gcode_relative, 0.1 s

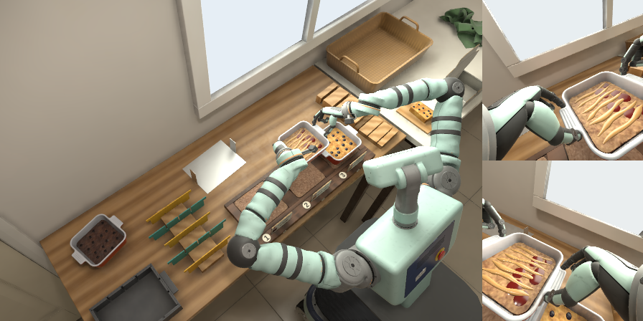R 542 -89 147, 1 45 -89, 100 0 1, 29, tips 13 9 105, 13 64 105, 5 38 53. L 542 75 145, 0 -46 -89, -100 0 -1, 29, tips 14 -10 105, 17 -65 106, 5 -38 53. Base. Camera 97 646 1217, 41 -34 -85, -64 -77 0

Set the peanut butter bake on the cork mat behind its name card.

T1 G91 G1 X-10.6 Y10.3 Z-5.1 A0.1 B0.1 C0.2 S14.3
T2 G91 G1 X-10.3 Y10.5 Z-5.1 A0.0 B0.0 C0.0 S13.9
